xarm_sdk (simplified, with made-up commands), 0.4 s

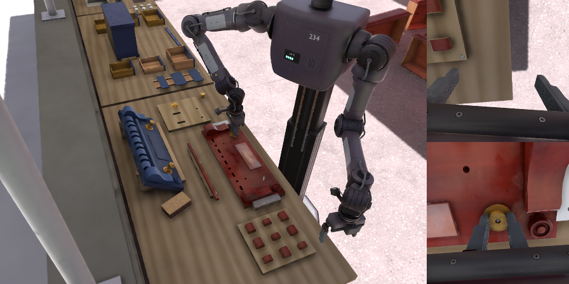R 144 -258 47, 0 0 -100, -50 -87 0, 24. L 416 379 99, 0 0 -100, -77 64 0, 110. Base. Camera 1194 425 1137, -58 -45 -68, -62 79 1
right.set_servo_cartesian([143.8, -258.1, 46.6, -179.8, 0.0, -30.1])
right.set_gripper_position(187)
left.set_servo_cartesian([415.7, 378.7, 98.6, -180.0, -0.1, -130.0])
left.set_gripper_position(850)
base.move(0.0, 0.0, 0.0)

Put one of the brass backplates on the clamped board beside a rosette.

right.set_servo_cartesian([143.9, -258.2, 36.5, -179.8, 0.1, -30.1])
right.set_gripper_position(302)
left.set_servo_cartesian([415.7, 378.5, 98.6, -179.9, -0.2, -130.0])
base.move(-0.1, -0.1, 0.0)
